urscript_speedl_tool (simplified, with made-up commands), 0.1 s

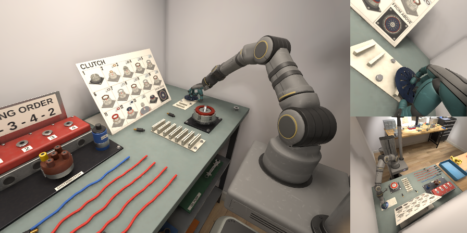R 129 443 944, -5 100 5, -73 -7 68, 24, tips 13 14 91, 13 65 91, 5 36 62. Base. Camera 452, 2 51 86, 100 -3 0

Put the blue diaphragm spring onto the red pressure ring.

speedl(in_tool([0.000, 0.000, 0.000, 0.00, 0.00, 0.00]), a=5)
rq_move(207)
set_thumb([0.010, 0.060, 0.000])
set_index([0.010, -0.050, 0.000])
set_middle([0.000, 0.000, 0.000])
set_base([0.000, 0.000, 0.00])
